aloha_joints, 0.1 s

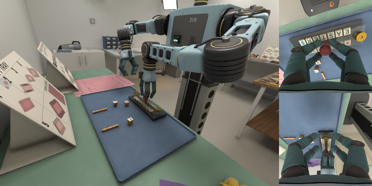R joints 71 79 -84 137 -91 67 56, 330 -184 143, 0 34 -94, -100 0 0, 35, tips 19 -25 131, 19 26 131, -19 25 131, -19 -25 131. L joints 70 22 -93 115 -112 89 170, 325 4 83, 0 0 -100, 24 97 0, 18, tips 19 17 131, 19 -17 131, -19 -17 131, -19 17 131. Torso joints 726. Base. Camera 671 471 374, -49 -75 -44, -85 52 6
[1.219, 0.376, -1.621, 2.010, -1.949, 1.548, 2.973, 0.16, 0.019, 0.017, 0.131, 0.019, -0.017, 0.131, -0.019, -0.017, 0.131, -0.019, 0.017, 0.131, 1.232, 1.382, -1.468, 2.392, -1.591, 1.169, 0.970, 0.31, 0.019, -0.025, 0.131, 0.019, 0.026, 0.131, -0.019, 0.025, 0.131, -0.019, -0.025, 0.131, 0.726, 0.000, 0.000, 0.000]

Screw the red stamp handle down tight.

[1.219, 0.376, -1.621, 2.010, -1.950, 1.548, 2.972, 0.08, 0.019, 0.012, 0.131, 0.019, -0.012, 0.131, -0.019, -0.012, 0.131, -0.019, 0.012, 0.131, 1.232, 1.382, -1.468, 2.392, -1.591, 1.169, 0.970, 0.31, 0.019, -0.024, 0.131, 0.019, 0.026, 0.131, -0.019, 0.024, 0.131, -0.019, -0.025, 0.131, 0.726, 0.000, 0.000, 0.000]
